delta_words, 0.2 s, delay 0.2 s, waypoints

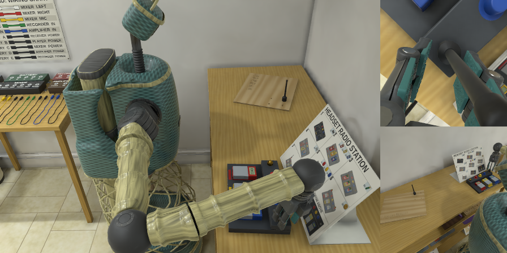R 263 824 659, -8 98 19, 90 0 43, 40. Base. Camera 901, -3 57 82, 100 5 0

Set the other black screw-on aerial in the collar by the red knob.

R left 1 up 11 tipaway 0 B500500500
